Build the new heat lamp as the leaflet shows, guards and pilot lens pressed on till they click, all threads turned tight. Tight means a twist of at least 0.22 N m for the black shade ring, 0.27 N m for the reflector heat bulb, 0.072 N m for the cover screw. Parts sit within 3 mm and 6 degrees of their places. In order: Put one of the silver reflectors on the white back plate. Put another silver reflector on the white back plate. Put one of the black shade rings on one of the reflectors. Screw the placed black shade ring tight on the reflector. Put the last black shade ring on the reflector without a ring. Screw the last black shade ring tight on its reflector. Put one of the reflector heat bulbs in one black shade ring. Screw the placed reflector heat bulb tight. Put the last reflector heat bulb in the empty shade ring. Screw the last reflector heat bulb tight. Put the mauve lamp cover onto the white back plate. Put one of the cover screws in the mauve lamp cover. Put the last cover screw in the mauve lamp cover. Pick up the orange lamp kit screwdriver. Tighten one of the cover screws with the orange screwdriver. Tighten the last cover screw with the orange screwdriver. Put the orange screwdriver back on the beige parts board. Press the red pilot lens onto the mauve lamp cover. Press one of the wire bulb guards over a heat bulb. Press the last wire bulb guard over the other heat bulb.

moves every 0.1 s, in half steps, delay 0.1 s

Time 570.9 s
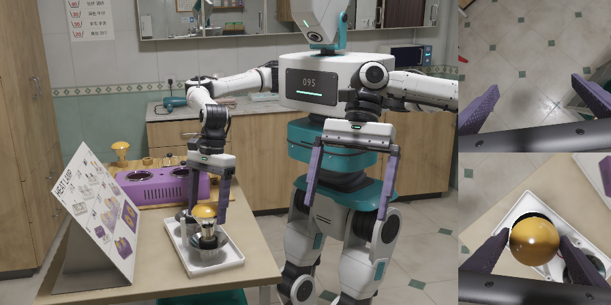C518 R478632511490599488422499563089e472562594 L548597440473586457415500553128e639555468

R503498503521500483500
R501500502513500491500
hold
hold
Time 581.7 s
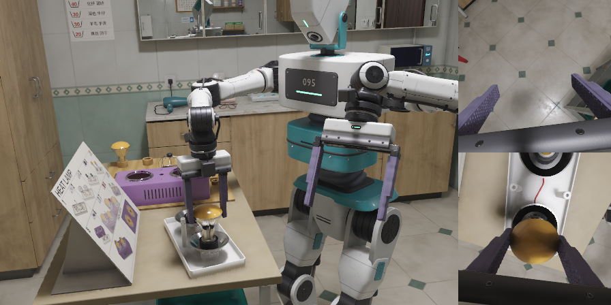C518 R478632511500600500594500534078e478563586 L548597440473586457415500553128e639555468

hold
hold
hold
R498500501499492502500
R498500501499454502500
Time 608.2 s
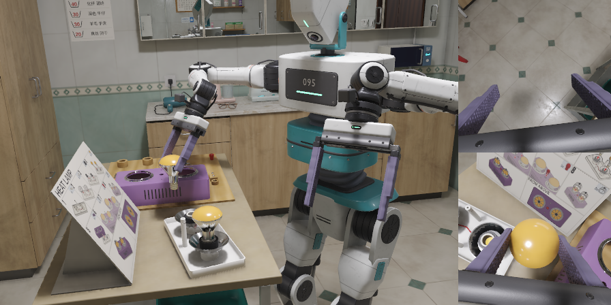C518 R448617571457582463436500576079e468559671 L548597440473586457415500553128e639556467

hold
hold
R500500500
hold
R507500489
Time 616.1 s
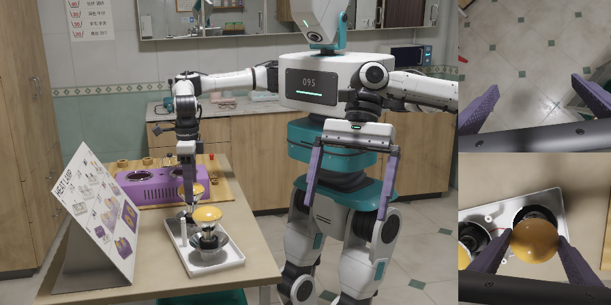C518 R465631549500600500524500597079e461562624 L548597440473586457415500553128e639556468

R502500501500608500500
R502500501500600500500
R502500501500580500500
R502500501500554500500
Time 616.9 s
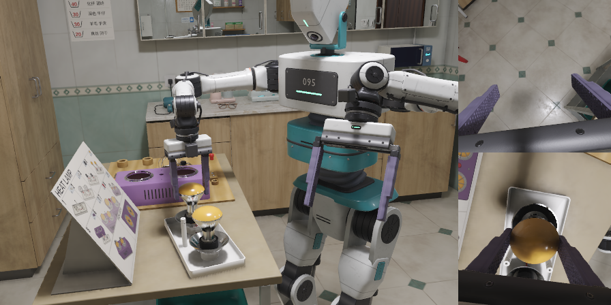C518 R465632549500600500593500536079e461562624 L548597440473586457415500553128e639556468

hold
hold
hold
R500500500499496502500
R498500499499462502500
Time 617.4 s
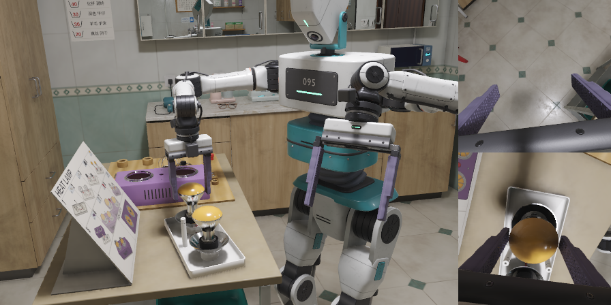C518 R465632549499600500593500538089e461562624 L548597440473586457415500553128e639556468

R498500499500420500500
R500500500500398500500
R500500500500392500500
R500500500500392500500
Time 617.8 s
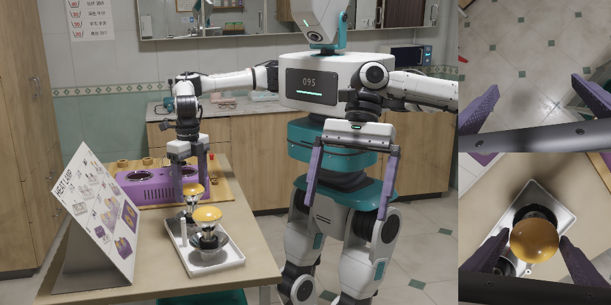C518 R465632549499600500555501584089e461562624 L548597440473586457415500553128e639556468

R500500500500394500500e499494502
R500500500500394500500
R500500500502392501500
R500500500502392501500
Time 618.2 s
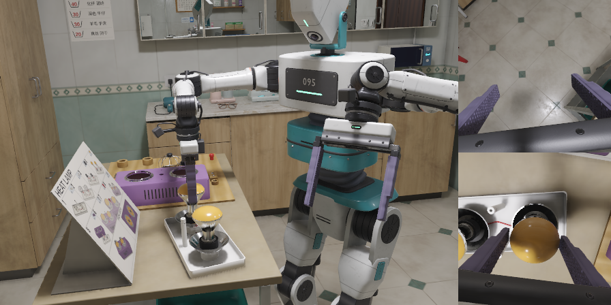C518 R465632549500600500476500597089e461561624 L548596440473586457415500553128e639556468

R498500499500392500500
R498500499500394500500
R500500500500394500500
R502500501500392500500
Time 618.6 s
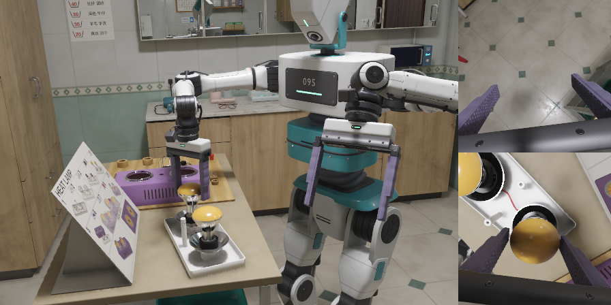C518 R465632549500600500408500539089e461561624 L548597440473586457415500553128e639556468

R500500500500392500500e499494502
R500500500500392500500
R500498500500394500500
R500500500500394500500
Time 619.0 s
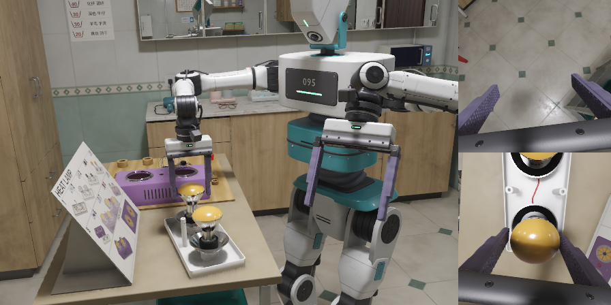C518 R465632549499600500406499467089e461561624 L548597440473586457415500553128e639556468

R500500500500392500500
R500500500500392500500
R500500500502394501500
R500500500502394501500
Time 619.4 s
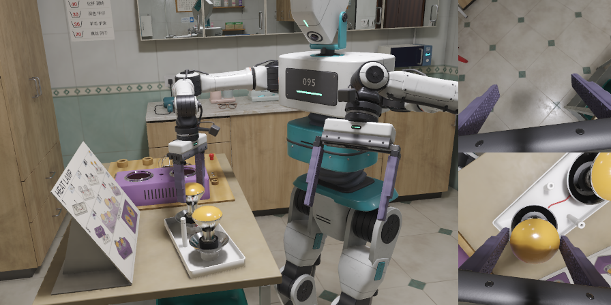C518 R465632549499600500469500405089e461561624 L548597440473586457415500553128e639556468

R500500500500392500500
R500500500500392500500e499494502
R500500500500392500500
R501500498502394501500
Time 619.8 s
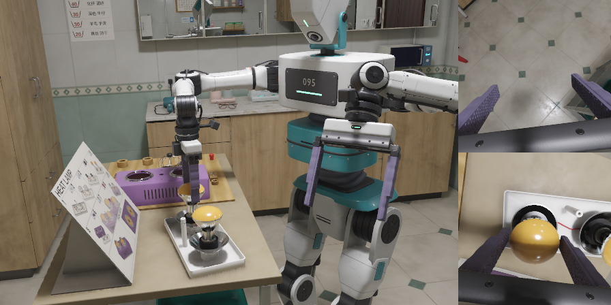C518 R465631549500600499550500413089e461560624 L548597440473586457415500553128e639556468

R500500500502396501500
R500500500500418500500
R500500500500450500500
R500500500500476500500
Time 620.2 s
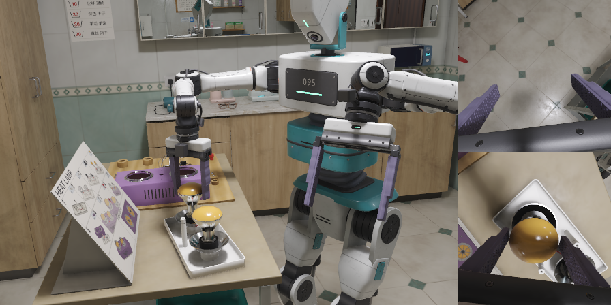C518 R465631549500600500590500457089e461560624 L548596440473586457415500553128e639556468

hold
hold
R500500500500500500485
hold
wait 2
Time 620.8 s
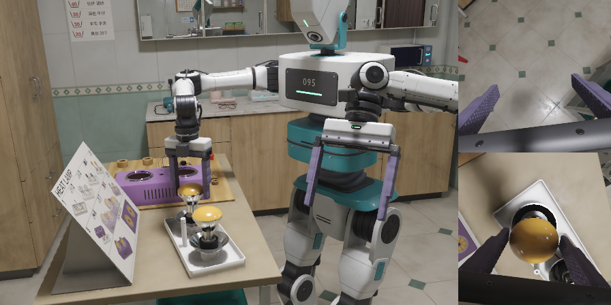C518 R465631549500600500592500461089e461560624 L548597440473586457415500553128e639556468

hold
hold
R502500501500504500500
R502500501500538500493
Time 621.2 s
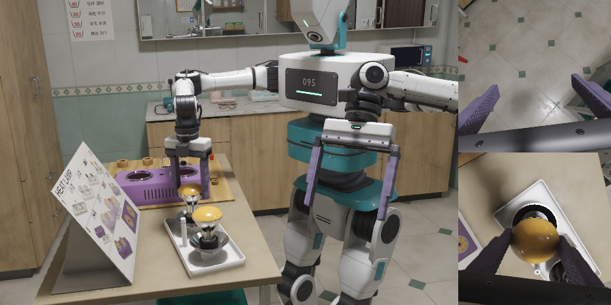C518 R465631549500600500592500460079e461560624 L548597440473586457415500553128e639556468

R502500501500580500504
R502502501500602500500e499494502
R502502501500606500500
R502502501500606500500
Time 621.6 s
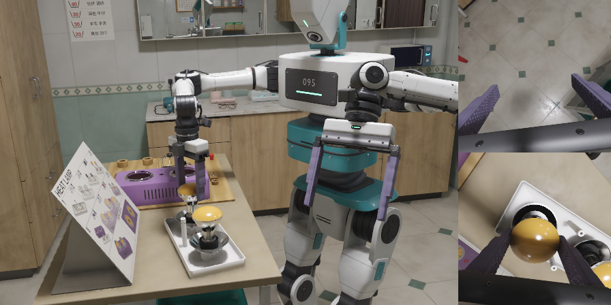C518 R465632549500600500561500421079e461560624 L548597440473586457415500553128e639556468

R502502501500608500500
R502502501500608500500
R502502501500606500500
R502502501498606499500
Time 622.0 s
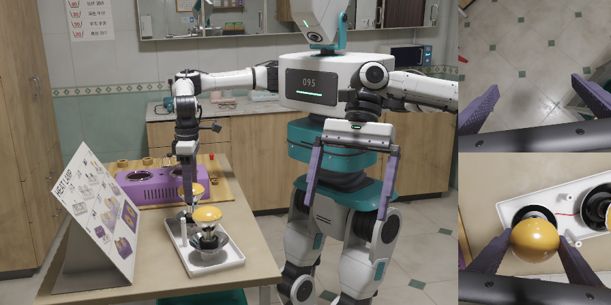C518 R465632549500600500473500404079e461560624 L548597440473586457415500553128e639556468

R502502501498608499500
R502502499500608500500
R501502498498608499500
R501502498498606499500e499496502
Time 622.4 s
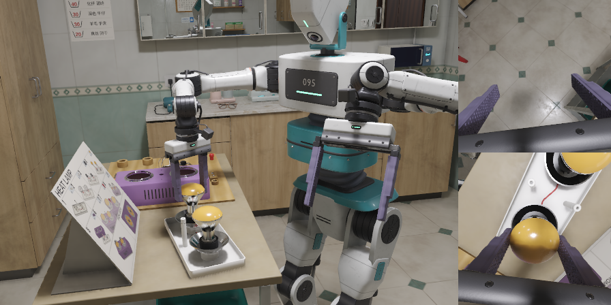C518 R465632549500600500416500446079e461561624 L548596440473586457415500553128e639556468

R500502500499606502500
R500502500499608502500
R500502500500608500500
R500502500500608500500
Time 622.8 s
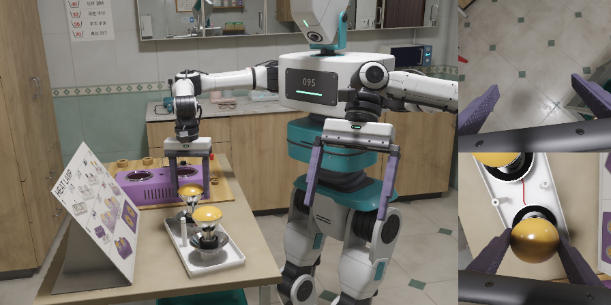C518 R465632549500600500406500534079e461561624 L548597440473586457415500553128e639556468

R500502500499608502500
R500502500500608500500
R500502500500606500500
R500502500500606500500
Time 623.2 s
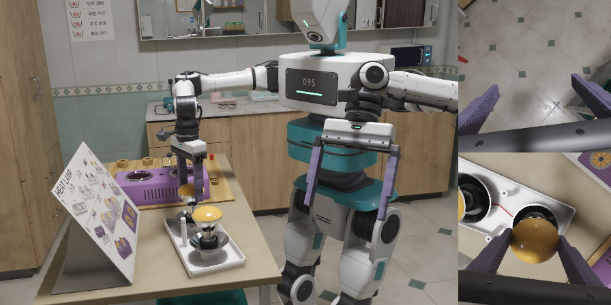C518 R465632549500600500462500592079e461562624 L548597440473586457415500553128e639556468

R500502500500608500500
R500502500500608500500e500498500
R500502500500608500500
R500502500500608500500
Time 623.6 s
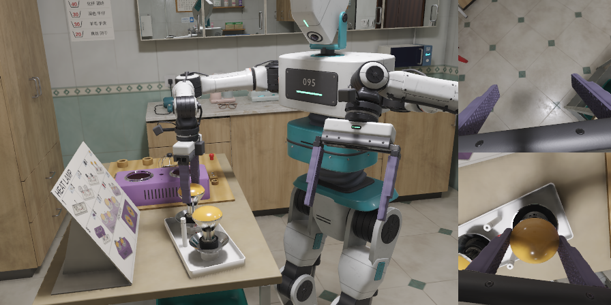C518 R465632549500600500532500595079e461562624 L548596440473586457415500553128e639556468

R500502500500604500500
R500502500500580500500
R500500500500550500500
R500500500500526500500
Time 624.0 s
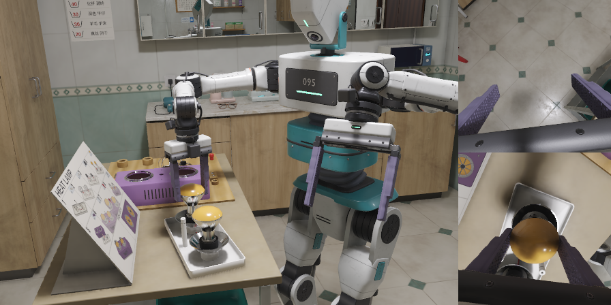C518 R465632549500600500588500548079e461563624 L548597440473586457415500553128e639556468

hold
hold
R500500500500500500510
hold
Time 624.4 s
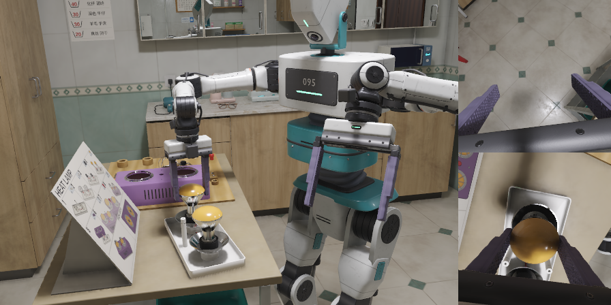C518 R465632549500600500592500538079e461563624 L548597440473586457415500553128e639556468

hold
hold
R500500500500496500500
R500500500500462500500
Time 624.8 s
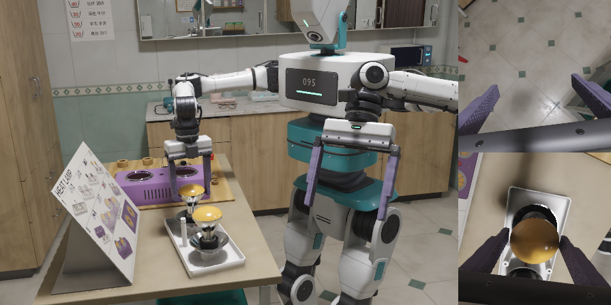C518 R465632549500600500592500538089e461563624 L548597440473586457415500553128e639556468

R500500500500420500500
R500500500500398500500e499494502
R500500500500394500500
R500500500500392500500
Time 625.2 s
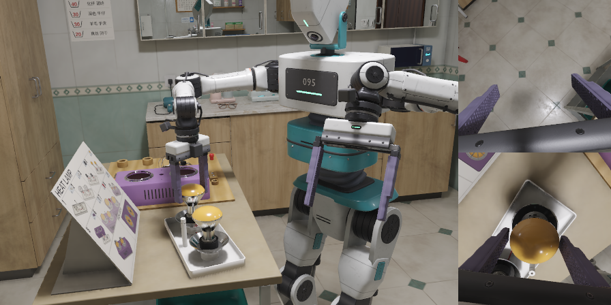C518 R465632549500600500554500584089e461562624 L548597440473586457415500553128e639556468

R500500500500392500500
R500500500500394500500
R500500500500394500500
R500500500500392500500
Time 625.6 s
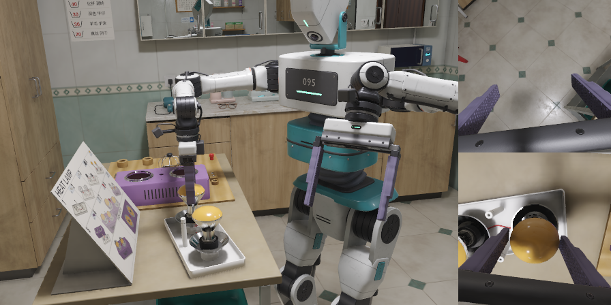C518 R465632549500600500485500599089e461562624 L548597440473586457415500553128e639556468

R500500500500392500500e499494502
R500500500500392500500
R500500500500394500500
R500500500500394500500
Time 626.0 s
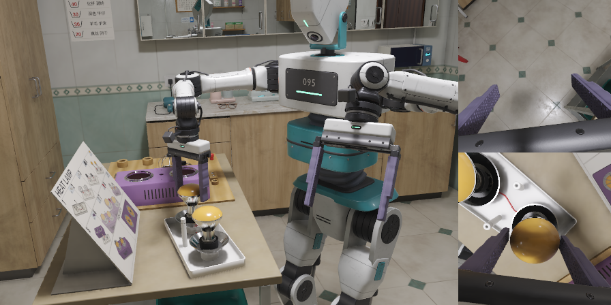C518 R465632549500600500417500555089e461561624 L548597440473586457415500553128e639556468

R500500500500392500500
R500500500500392500500
R500500500500394500500
R500500500500394500500e499492502
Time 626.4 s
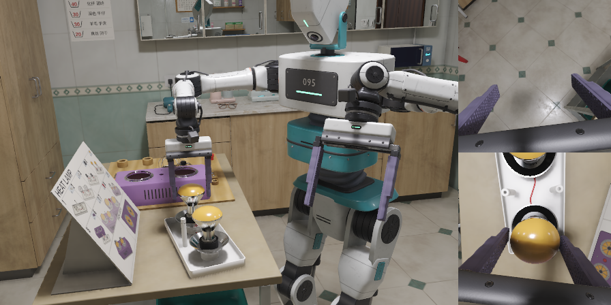C518 R465632549500600500403500476089e461561624 L548597440473586457415500553128e639556468

R500500500500392500500
R500500500500392500500
R500500500502392501500
R500500500502394501500
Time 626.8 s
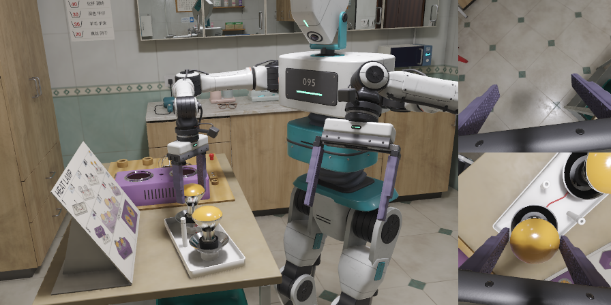C518 R465632549500600500452499412089e461560624 L548597440473586457415500553128e639556468

R500500500500394500500
R500500500500392500500
R500500500500392500500
R500500500502392501500
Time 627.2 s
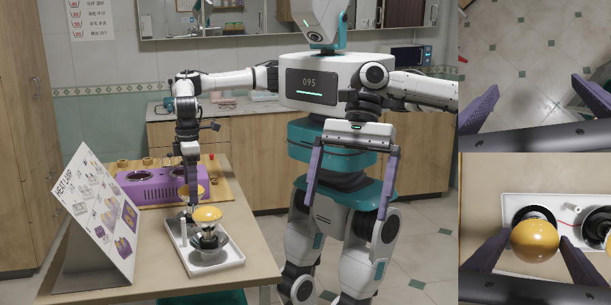C518 R465632549500600500532500405089e461561624 L548597440473586457415500553128e639556468

R500500500502396501500
R500500500500420500500
R500500500500450500500
R500500500500476500500
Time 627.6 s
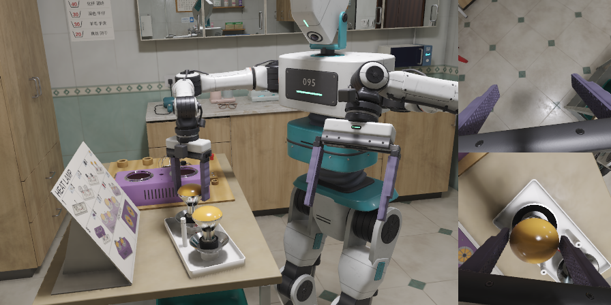C518 R465632549500600500587500451089e461561624 L548597440473586457415500553128e639556468

R500500500500492500500
hold
R500500500500500500485
hold
hold
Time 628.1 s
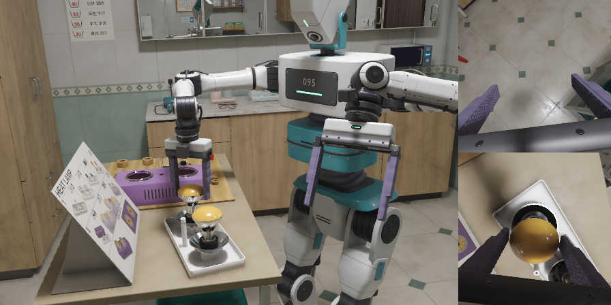C518 R465632549500600500592500462089e461561624 L548597440473586457415500553128e639556468

hold
hold
hold
R500500500500504500493
R500500500500538500504e500494500
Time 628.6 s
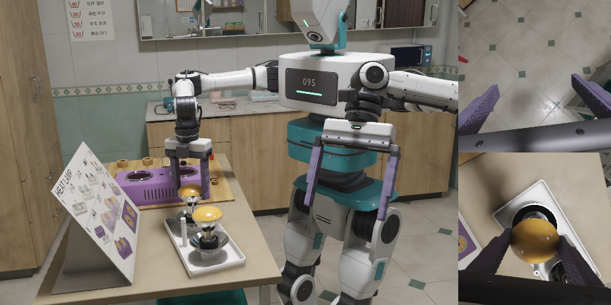C518 R465632549500600500592500462079e461561624 L548597440473586457415500553128e639556468

R500502500500580500500
R500502500500602500500
R500502500500608500500
R500502500500608500500
